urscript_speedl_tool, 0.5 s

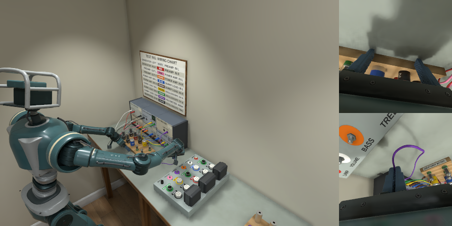R 10 883 1115, -11 84 53, -98 0 -20, 3. L -372 963 1352, 39 87 31, -64 1 77, 95. Base. Camera 1779, -1 44 90, 100 2 0

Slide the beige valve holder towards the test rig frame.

speedl(in_tool([0.000, 0.000, 0.000, 0.00, 0.00, 0.00]), a=5) # right
rq_move(255) # right
speedl(in_tool([-0.021, 0.004, 0.013, 0.00, 0.00, 0.00]), a=5) # left
rq_move(36) # left
set_base([0.000, 0.000, 0.000])
